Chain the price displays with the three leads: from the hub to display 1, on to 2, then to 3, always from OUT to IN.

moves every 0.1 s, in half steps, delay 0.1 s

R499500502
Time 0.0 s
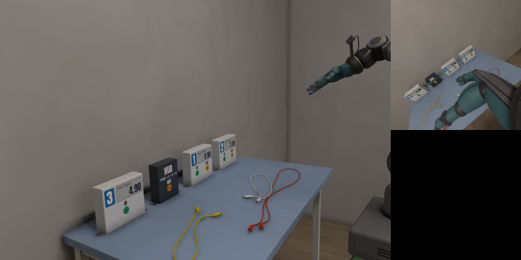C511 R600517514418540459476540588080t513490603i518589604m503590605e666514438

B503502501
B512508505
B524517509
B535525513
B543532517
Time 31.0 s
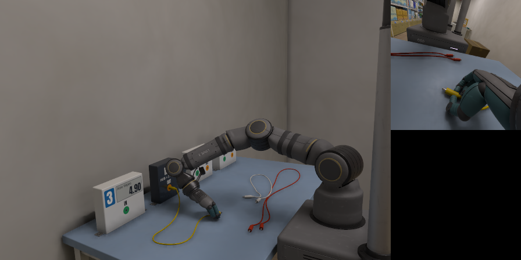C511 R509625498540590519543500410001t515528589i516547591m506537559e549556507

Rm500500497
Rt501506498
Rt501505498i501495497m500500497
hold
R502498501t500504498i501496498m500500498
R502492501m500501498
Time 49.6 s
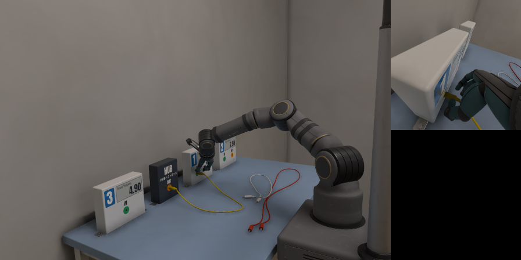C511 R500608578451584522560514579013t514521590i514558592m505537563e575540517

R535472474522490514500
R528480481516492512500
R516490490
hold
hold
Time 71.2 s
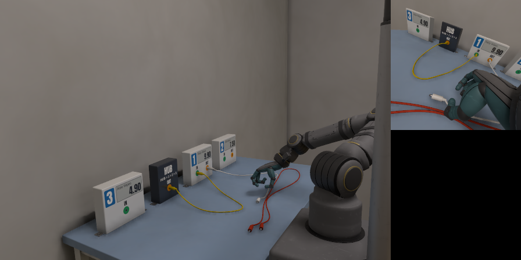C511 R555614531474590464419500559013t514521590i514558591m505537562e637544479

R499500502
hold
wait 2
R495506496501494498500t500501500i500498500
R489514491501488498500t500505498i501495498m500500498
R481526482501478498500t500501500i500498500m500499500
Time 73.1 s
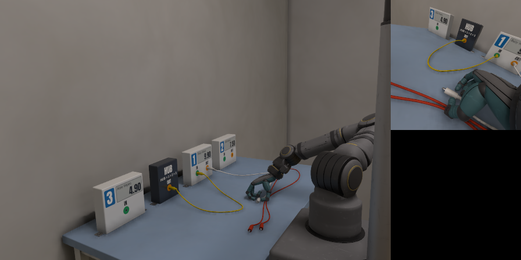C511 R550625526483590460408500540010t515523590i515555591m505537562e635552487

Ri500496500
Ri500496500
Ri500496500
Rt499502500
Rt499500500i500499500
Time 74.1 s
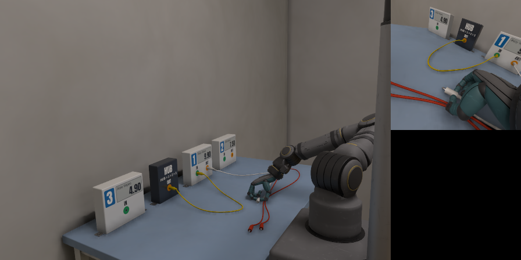C511 R550625526483590460408500540001t516528590i516547590m505537559e635552487

Rt501516491
Rt501516492i503486492m500500497
Rt501515492
Rt501514493i503487493m500500498
R497500500t500513494i502488494m500500498
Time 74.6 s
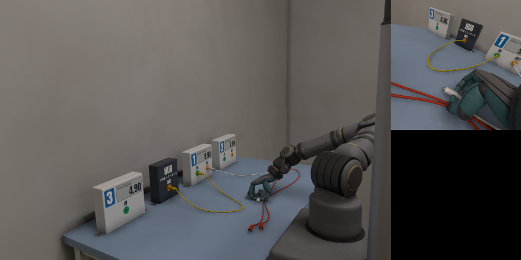C511 R550625526483590460408500540001t516528590i516547591m505537555e635552487

R497494500t500512494i502489494m500500498
R497480500t500511495i502490494m500501498
R500456500t501509496i501491495
R500436500t501505498i500495498m500501499
R500420500t500504498i499496498
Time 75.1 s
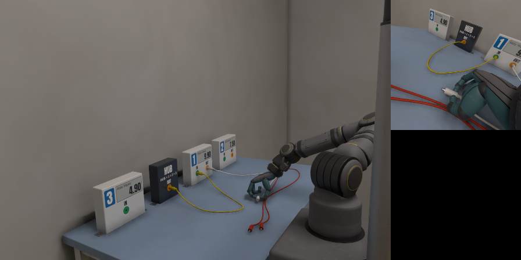C511 R550620526483590460408500540001t515528591i517547592m505538553e635549485

R497424500m500500501
R497440500t500504498i500496498m500499502
R498464499
Rm500500502
hold
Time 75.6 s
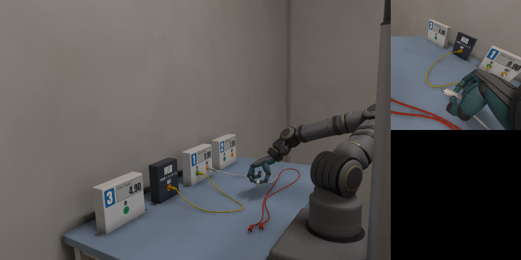C511 R550606525483590460408500540002t514528591i515547592m505537554e635543481

R499500502
hold
hold
B500499500
B500493500
B500480500
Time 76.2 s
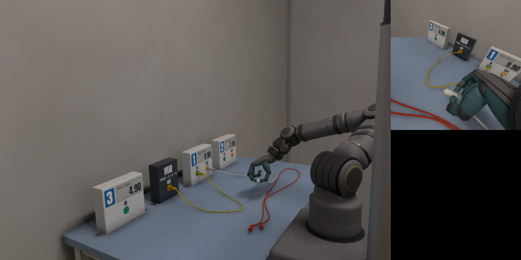C511 R550606526483590460408500540002t514528591i515547592m505537555e636543482

B500466500
B500453500
B499445500
B499439500
B499437500
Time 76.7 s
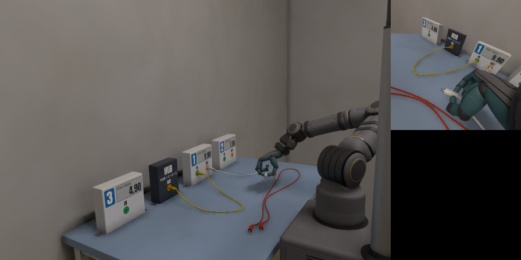C511 R565606546483590460408500540002t514528591i515547592m505537555e649543503

B500438500
B500443500
B500452500
B500464500
B500477500
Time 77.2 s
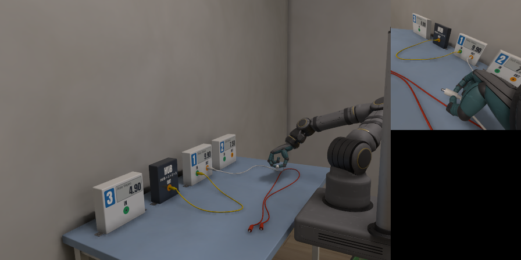C511 R581606570482590460408500540002t514528591i515547592m505537555e665543525

hold
hold
hold
hold
hold
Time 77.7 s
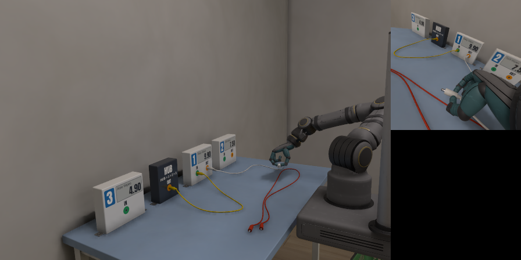C511 R581606571483590460408500540002t514528591i515547592m505537555e666543527

hold
hold
R496500505502504501500
R493500509502508504500
R488500516505516507500
R482500524507524511500
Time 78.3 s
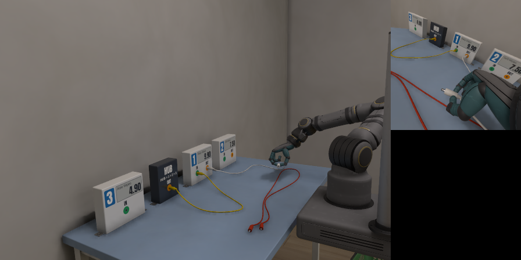C511 R580606573479590462410497544002t514528591i515547592m505537555e667543527

R477500533510532513500
R473502537510536516500
R472500539513538515500
R470500538512540514500
R469500539513540513500i501495497
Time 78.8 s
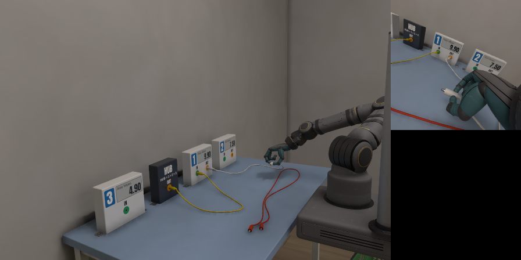C511 R574606581460589479427483566002t514528591i515547592m505537555e666542526

R466498540513542510500t500505498i501494497m500500499
R465500541511542509500i501495497
R465498541511542506500i501494497
R464500543508542503500t500506498m500500499
R464500543506544502500t501507497i502493496
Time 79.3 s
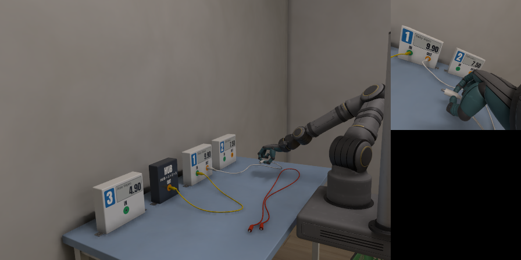C511 R566606591451587501454474585002t514528591i515547592m506537554e653530529

R464500543503544500500t501508497i502492496m500500499
R463498544501544498500
R464498546497544498500m500500499
R464498546494544498500i499493496
R464498546491542498500t501507497i499494496
